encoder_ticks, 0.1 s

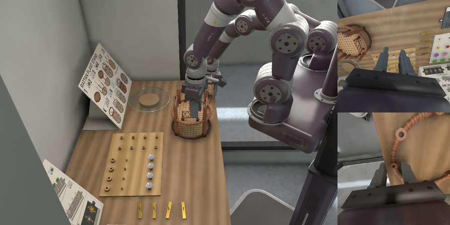R joints -2 75 22 52 0 31 50, 537 -170 27, 0 0 -100, 74 67 0, 39. L joints 20 -5 34 125 0 27 1, 292 272 309, -1 0 -100, -34 94 0, 29. Torso joints 814. Base. Camera -238 949 1010, 54 -55 -63, -74 -67 -5
2023,2901,2293,2645,2052,2400,2613,39,2272,1988,2430,3466,2043,2357,2054,29,814,0,0,2048

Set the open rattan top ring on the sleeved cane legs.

2024,2935,2285,2620,2051,2398,2613,39,2272,1988,2431,3467,2043,2357,2053,29,814,0,0,2048
